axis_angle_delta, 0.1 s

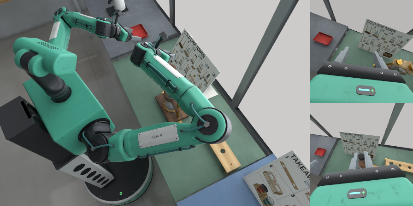R 533 -75 507, 76 12 -64, 14 -99 -1, 19. L 536 239 414, 77 -1 -64, -2 -100 0, 76. Base. Camera 122 -582 1215, 25 43 -87, 78 -61 -8

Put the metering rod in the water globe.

right position: -0.1 0.0 -2.5; gripper: 1.0
left position: 0.0 0.0 0.0; rotation: 0.90 -0.42 0.06 0.1
base: 0.0 0.0 0.0
